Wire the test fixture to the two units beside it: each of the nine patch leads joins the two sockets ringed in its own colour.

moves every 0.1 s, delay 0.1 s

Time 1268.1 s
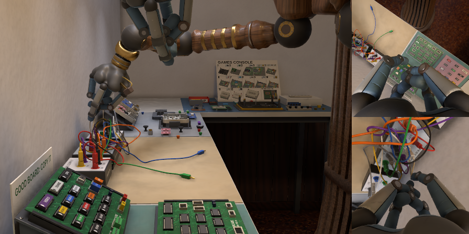C511 R431562576450587506414450511000t500521647i519496682m500476604r501500671e507505668 L494509451521593531597485479000t500480648i520500679m500524607r480500679e576452389

Rt500505492i486504493
Rt500505493 Lt500494494
Rt500505493 Lt500494495
R500498502t500505493
R499499499t500505493 Lt500494494
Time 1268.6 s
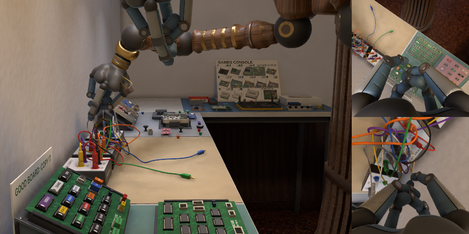C511 R431561576450587506414450511000t500521646i518496681m500476604r501500671e507505668 L494509451521593531597485479000t500480650i520500679m500525607r480500679e576452389

R498500498t500505494i486504493
R499500498i486504493 Lt500494491
R500500499t500505495i486503492
Rt500505495
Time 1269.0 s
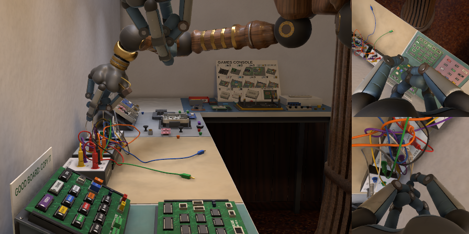C511 R430562575450587506414450511000t500521647i516497681m500475604r500501671e506505666 L494509451521593531597485479000t500480649i520500679m500524607r480500679e576452389

Lt500494493
R501499501t500505492
Rt500505493 Lt500494494
Rt500505492 Lt500494495
hold
R501499501 Lt500494494
Rt500505494i507503501r492499503
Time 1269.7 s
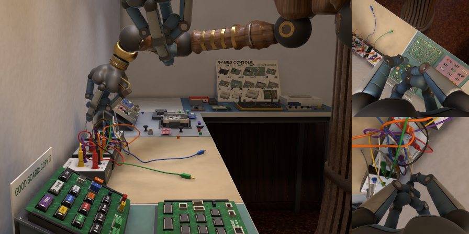C511 R430562575450587506414450511000t500521645i516497681m500476604r500501671e506505666 L494509451521593531597485479000t500480650i520500679m500524607r480500679e576452389

Rt500505495r494499501 Lt500494491
Rt500505495i507503501r493499502
Rt500505495i507501500r492500502
Ri507500500r491500504 Lt500494493
